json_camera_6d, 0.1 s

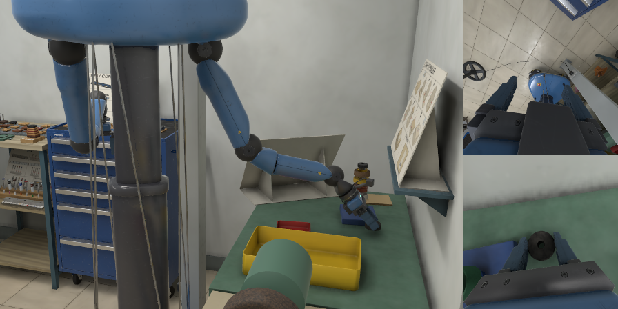R 506 242 1729, 66 75 7, -20 27 -94, 51. L -562 -14 2076, -2 96 28, 99 -2 13, 94. Base. Camera 1568, 2 -96 -28
{"right": {"position": [0.506, 0.242, 1.729], "rotation": [0.725, -0.607, -0.325, -0.199, 0.267, -0.943], "gripper": 0.051}, "left": {"position": [-0.562, -0.014, 2.076], "rotation": [-0.131, -0.276, 0.952, 0.991, -0.021, 0.130], "gripper": 0.094}, "base": [0.000, 0.000, 0.000]}

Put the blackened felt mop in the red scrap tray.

{"right": {"position": [0.482, 0.230, 1.723], "rotation": [0.704, -0.584, -0.403, -0.310, 0.257, -0.915], "gripper": 0.048}, "left": {"position": [-0.563, -0.014, 2.076], "rotation": [-0.131, -0.276, 0.952, 0.991, -0.022, 0.130], "gripper": 0.094}, "base": [0.000, 0.000, 0.000]}
